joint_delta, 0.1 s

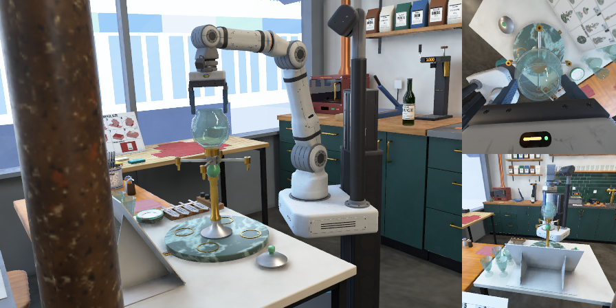R joints -32 8 79 0 93 -48, 450 244 437, 0 0 -100, 98 -17 1, 92. Torso joints 399. Base. Camera 496 1560 557, -8 -98 -20, -99 9 -5

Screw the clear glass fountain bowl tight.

R500501498500501499484 B500500500
